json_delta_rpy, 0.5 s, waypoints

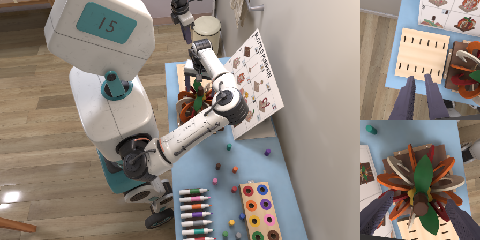R 398 55 208, 0 0 -100, -75 66 0, 100. L 444 281 304, 14 0 -99, 0 -100 0, 19. Base. Camera 83 -537 1138, 16 47 -87, 91 -41 -6

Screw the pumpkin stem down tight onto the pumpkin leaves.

{"right": {"position": {"x": 0.9, "y": -0.4, "z": 0.5}, "rotation": {"roll": 0.0, "pitch": 0.0, "yaw": -0.2}, "grip": 0.32}, "left": {"position": {"x": -1.0, "y": -0.4, "z": 0.0}}, "base": {"forward": -0.7, "left": 0.0, "turn_left": 0.0}}
